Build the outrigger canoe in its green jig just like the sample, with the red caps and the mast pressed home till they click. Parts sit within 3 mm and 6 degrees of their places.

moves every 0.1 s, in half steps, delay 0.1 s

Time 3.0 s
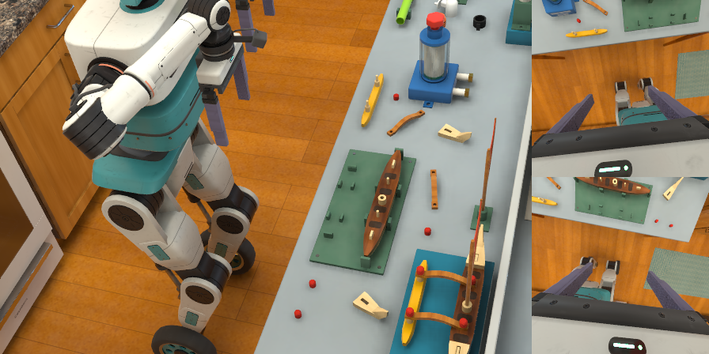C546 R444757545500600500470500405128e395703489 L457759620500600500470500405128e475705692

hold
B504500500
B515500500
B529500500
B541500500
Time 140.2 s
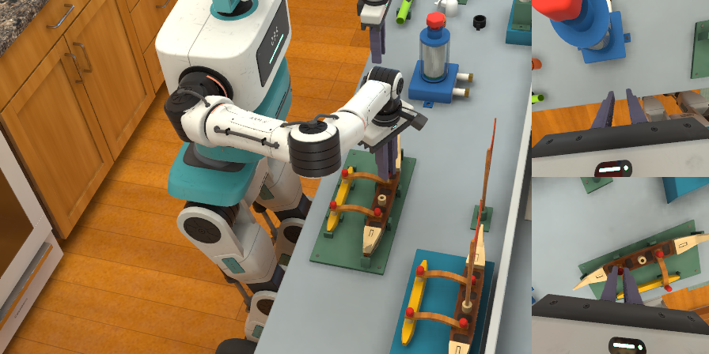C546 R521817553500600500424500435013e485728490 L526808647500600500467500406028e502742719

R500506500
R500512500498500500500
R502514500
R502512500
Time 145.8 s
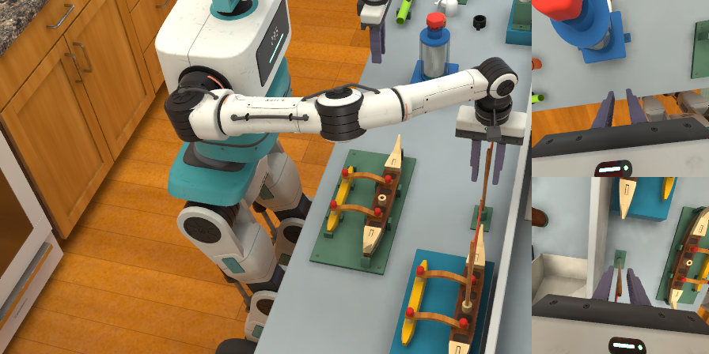C546 R570805530499600497406500533031e498732512 L526808648500600500467500406028e502742719

R500506500
hold
hold
R502508502
R502518502
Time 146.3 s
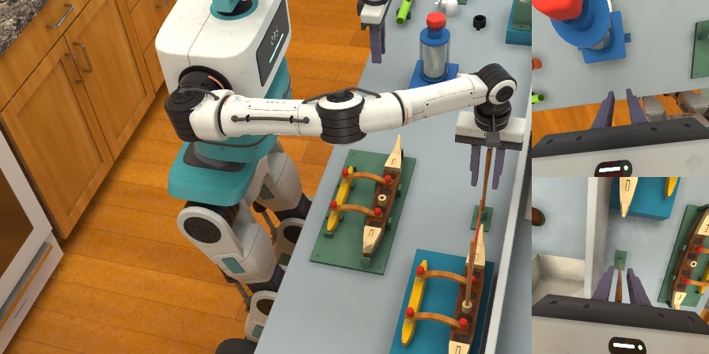C546 R570807530499600498406500533031e498733512 L526808648500600500467500406028e502742719

R502524500
R500522500
R500514500
R500504500
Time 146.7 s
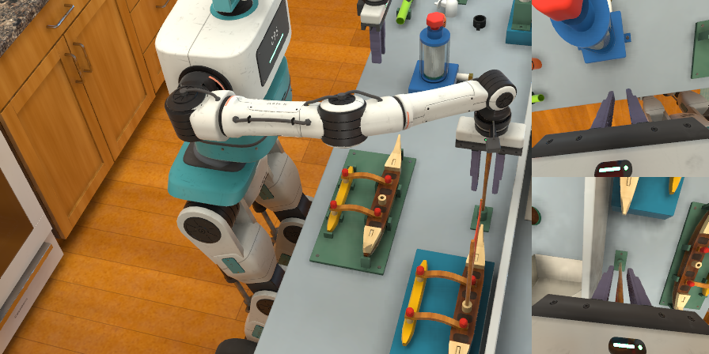C546 R570811530499600498406500533031e499735512 L526808648500600500467500406028e502742719

hold
R500500500500500500469
hold
hold
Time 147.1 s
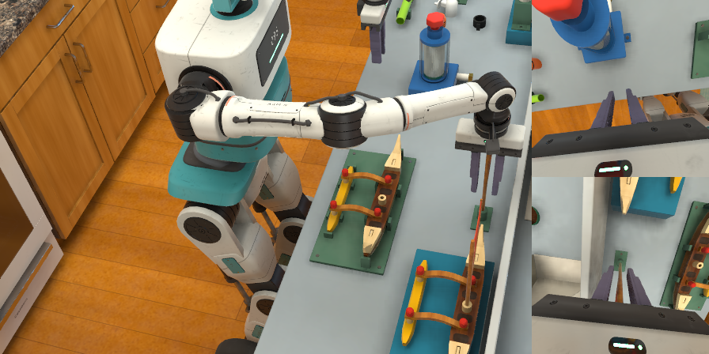C546 R570812530499600497406500533025e499735512 L526808648500600500467500406028e502742719

hold
hold
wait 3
R500486500
R500472502
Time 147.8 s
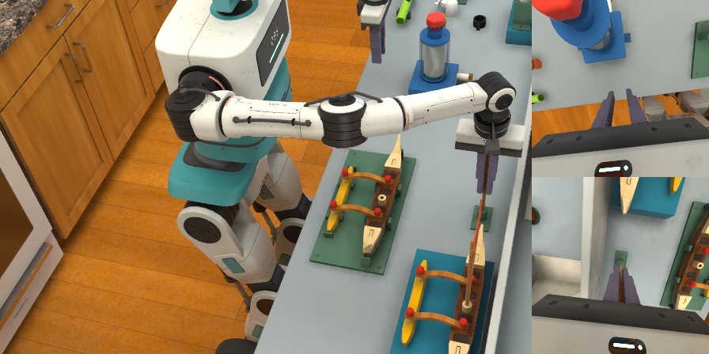C546 R570811530499600497406500533007e499735512 L526808648500600500467500406028e502742719

R496456501
R489454502
R468454506e481458470
R447458510
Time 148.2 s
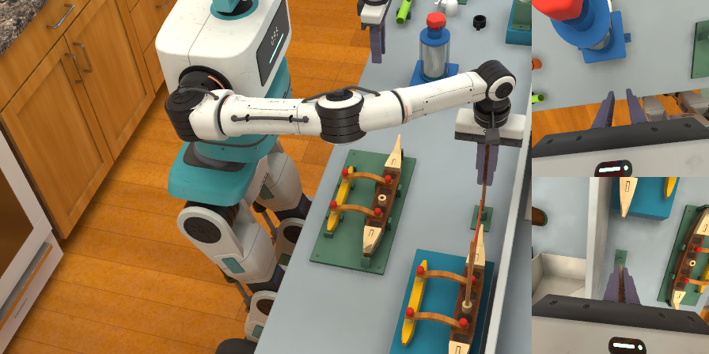C546 R569802531499600497405500533007e496728509 L526808648500600500467500406028e502742719

R426464515502500500500
R409468517504500501500
R401472520
R398476522
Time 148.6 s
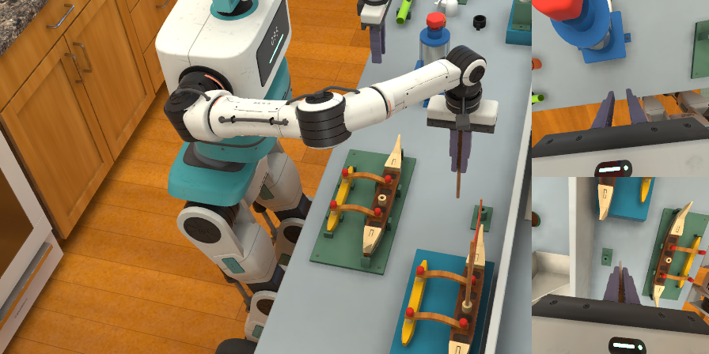C546 R551794534501600498405501533007e486719494 L526808648500600500467500406028e502742719

R398480522e451468456
R399482518504500503500e451472460
R400488512
R409494509
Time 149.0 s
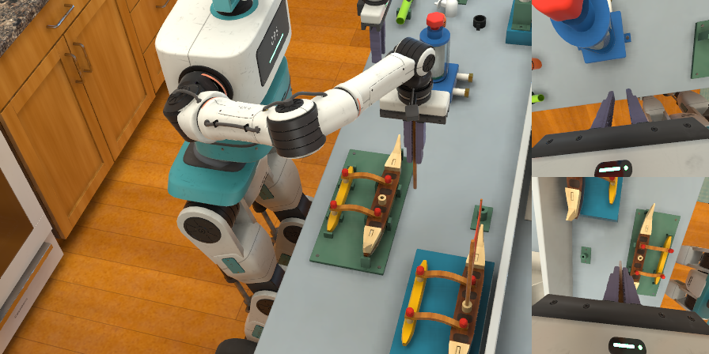C546 R529790538501600499405501533007e474713485 L526808648500600500467500406028e502742719

R436510506
R465528504
R486534501
R496528501
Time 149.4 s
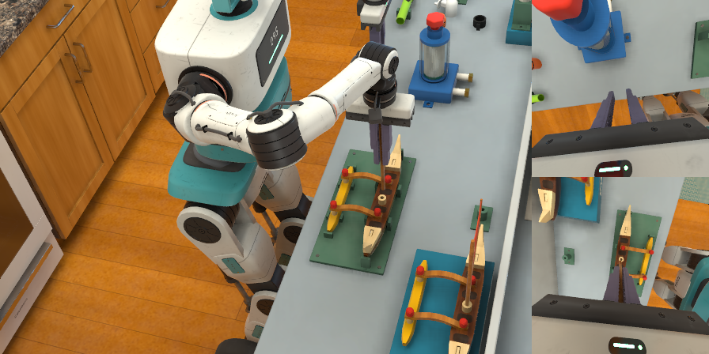C546 R517793539500600500405500533007e471714481 L526808648500600500467500406028e502742719

R500516500
R500504500
hold
hold
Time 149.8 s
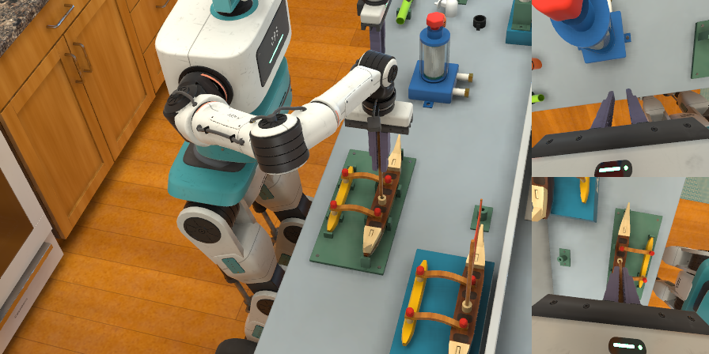C546 R516796539499600500405500533007e471715481 L526808648500600500467500406028e502742719

R502506500500500498500
R502512500
R502514500
R500512500
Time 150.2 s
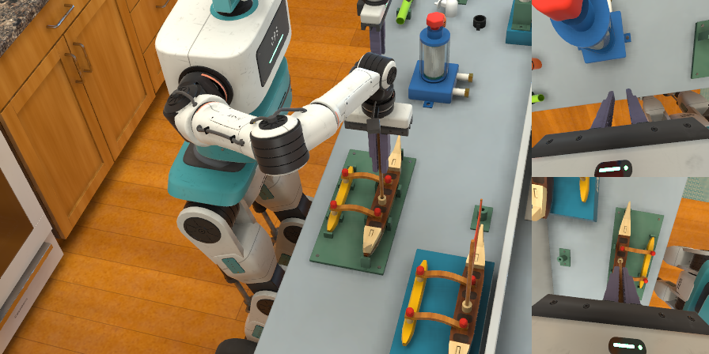C546 R517798539500600500405500533007e472716481 L526808648500600500467500406028e502742719

R500508500
hold
hold
hold
R500506500
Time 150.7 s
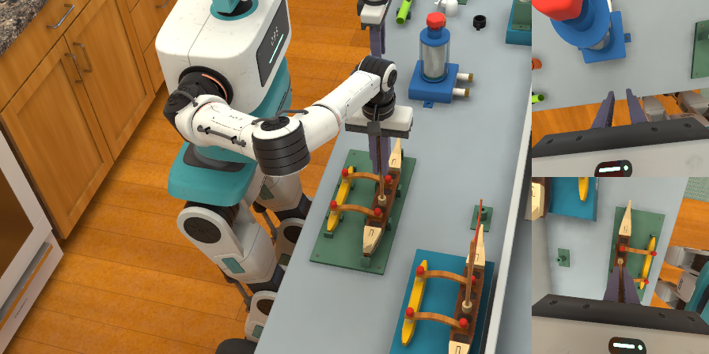C546 R517799539500600500405500533007e472716481 L526808648500600500467500406028e502742719

R500514500
R500518500
R500520500
R500518502
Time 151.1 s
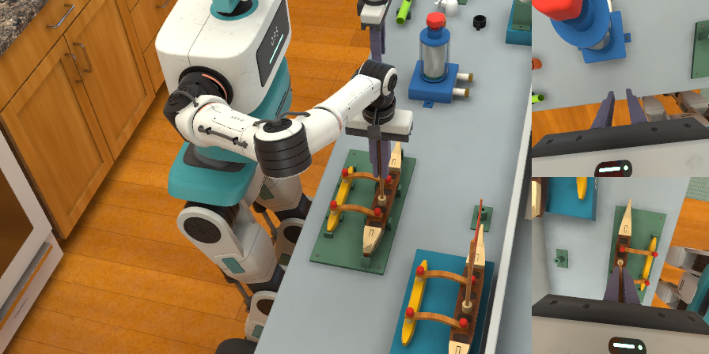C546 R517802539500600500405500533007e473718481 L526808648500600500467500406028e502742719

R500520500
R500514500
R500508500e500496502
R500500500
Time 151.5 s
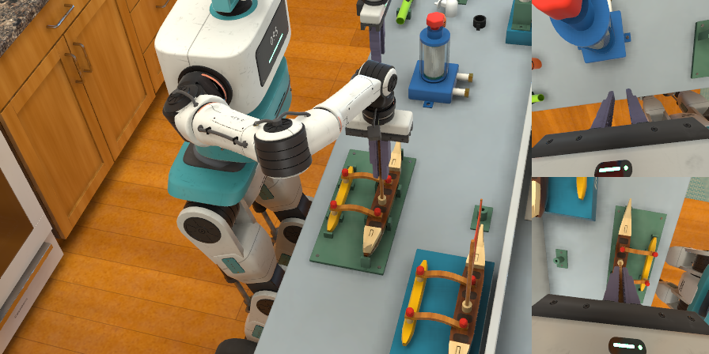C546 R517802539500600500405500533007e473717481 L526808648500600500467500406028e502742719

R500494502
R500492502
hold
hold
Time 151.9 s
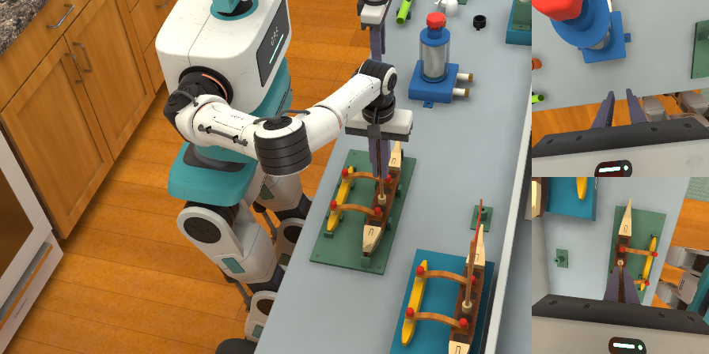C546 R517802539500600500405500533007e473717481 L526808648500600500467500406028e502742719

hold
R500502500
R500504500500500500515
R500504500
hold
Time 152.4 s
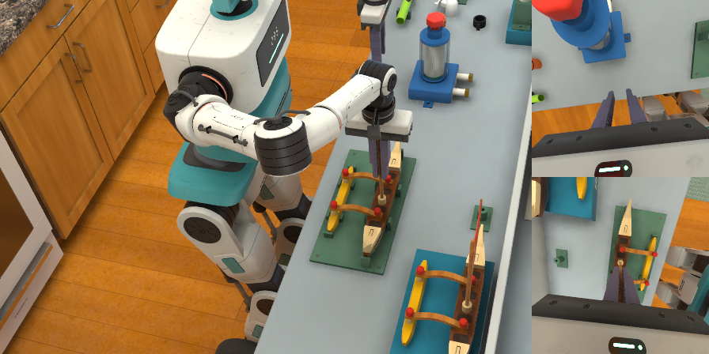C546 R517802539500600500405500532007e473717481 L526808648500600500467500406028e502742719

hold
hold
R500500500
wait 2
R500486500500500500540
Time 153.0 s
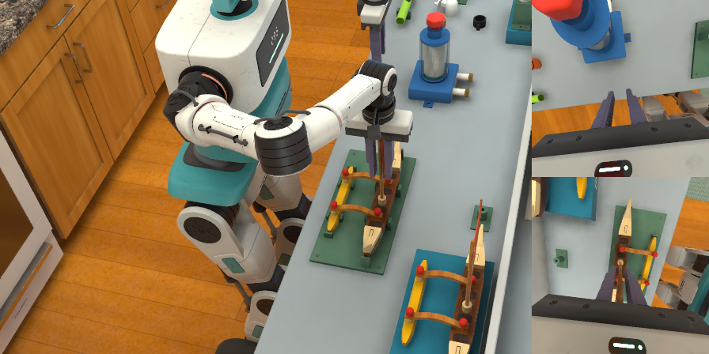C546 R517802539500600500405500533022e473717481 L526808648500600500467500406028e502742719

R500468500500500500540
R500440500500500500540
R500416500500500500540
R500400500500500500540
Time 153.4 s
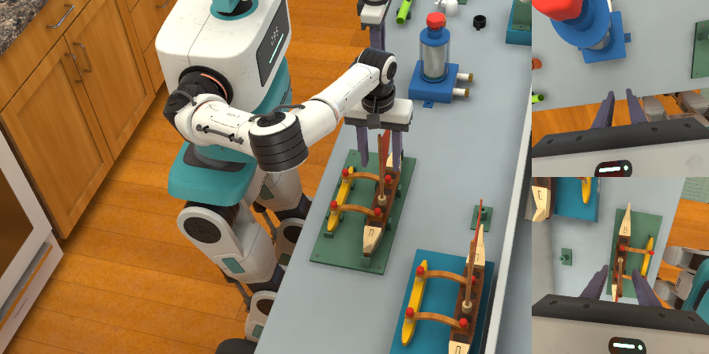C546 R517790539501600500405501533062e470712481 L526808648500600500467500406028e502742719

R498394500500500500538e478456510
R493394495e474456509
R480404486e469466500
R451440466e450486474
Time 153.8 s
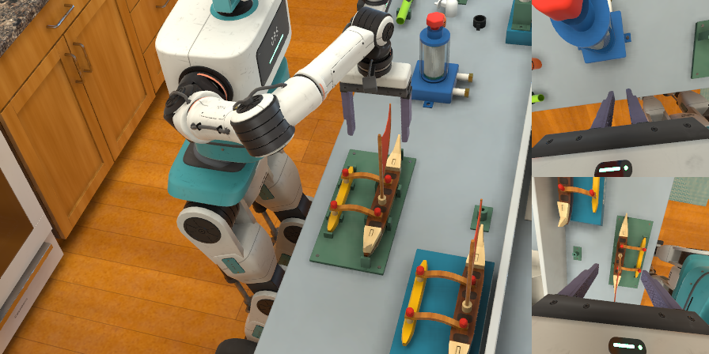C546 R515766538501600500405501533100e464703482 L526808648500600500467500406028e502742719

R426478447e428508452
R417496442e420522448
R423500447e425526455
R444500463
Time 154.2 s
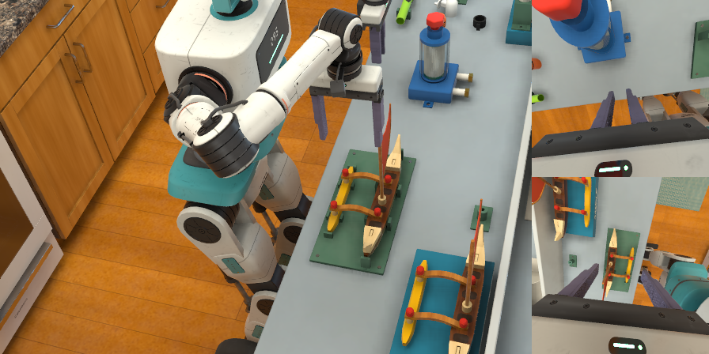C546 R498763526501600500405501533100e447707472 L526808648500600500467500406028e502742719

R466502477
R484502489
hold
hold
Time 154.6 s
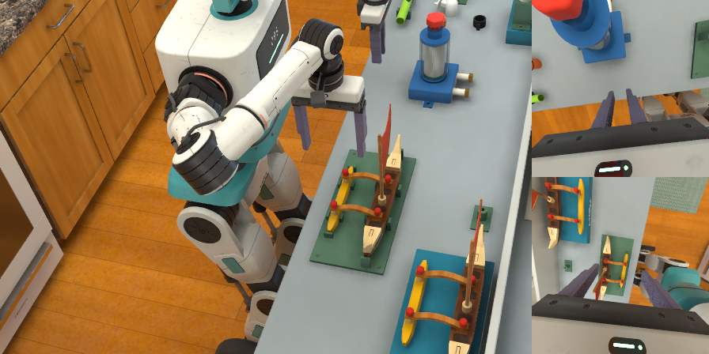C546 R493763523501600500405501533100e442709469 L526808648500600500467500406028e502742719

hold
hold
hold
hold
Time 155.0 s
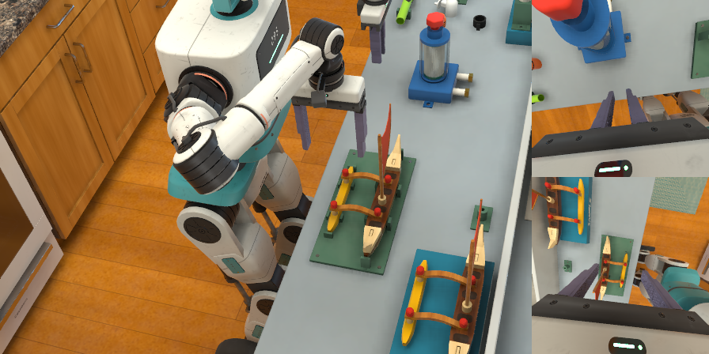C546 R493764523501600500405501533100e442709469 L526808648500600500467500406028e502742719

hold
hold
hold
hold
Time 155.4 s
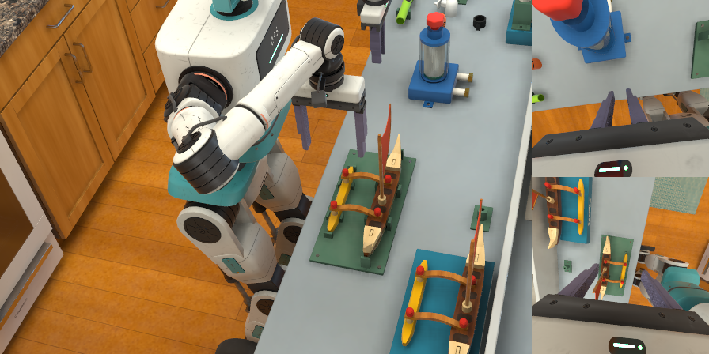C546 R493764523501600500405501533100e442709469 L526808648500600500467500406028e502742719

done
